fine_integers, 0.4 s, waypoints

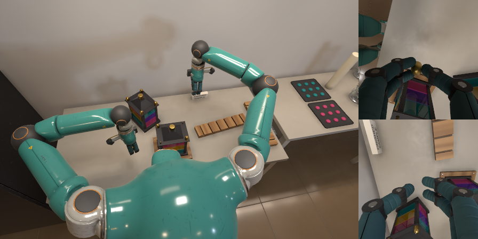R 506 -245 245, 0 1 -100, -100 8 0, 12, tips 0 -15 145, 12 14 146, -12 14 146. L 308 114 168, 0 1 -100, 97 25 0, 9, tips 0 13 145, 12 -12 146, -12 -13 147. Base. Camera -148 50 953, 56 -19 -80, -28 -96 3
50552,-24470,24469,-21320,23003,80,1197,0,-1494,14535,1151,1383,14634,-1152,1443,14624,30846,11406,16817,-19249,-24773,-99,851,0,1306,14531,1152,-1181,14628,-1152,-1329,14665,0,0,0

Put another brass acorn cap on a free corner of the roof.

50545,-24475,24471,-21313,22996,88,1215,0,-1505,14533,1152,1349,14631,-1151,1455,14620,30734,2053,20471,-19268,-24791,-50,0,0,806,14331,1151,-764,14445,-1152,-819,14469,-10,-13,0
